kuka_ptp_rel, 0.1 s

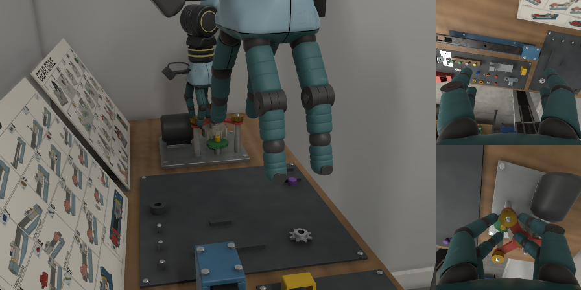R joints 22 80 -52 99 74 -62 104, 374 -440 958, 0 0 -100, 9 -100 0, 31, tips 18 -24 131, 19 24 131, -19 17 130, -19 -17 130. L joints 73 40 -70 98 -102 100 -35, 489 163 1156, 0 0 -100, 0 -100 0, 112, tips 19 66 131, 19 -66 131, -19 -66 131, -19 66 131. Torso joints 900. Base. Camera 627 473 1286, -28 -88 -39, -95 31 -2

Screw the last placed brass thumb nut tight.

R: PTP_REL {A1 0.33, A2 -0.28, A3 0.04, A4 -0.99, A5 0.55, A6 -0.04, A7 -13.14}
R: GRIP(29.6)
R: SET_index({index_x 0.0, index_y -1.3, index_z 0.1})
